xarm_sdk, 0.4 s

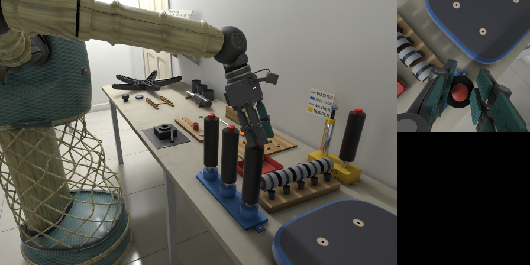R 869 -514 271, 37 -20 -91, -49 -87 0, 31. Base. Camera 755 -1142 561, -6 91 -42, 100 6 0
arm.set_servo_cartesian([868.5, -514.3, 270.9, -179.8, -24.9, -29.3])
arm.set_gripper_position(236)
base.move(0.0, 0.0, 0.0)

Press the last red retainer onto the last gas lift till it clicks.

arm.set_servo_cartesian([843.1, -505.1, 340.5, -179.8, -24.8, -29.3])
arm.set_gripper_position(456)
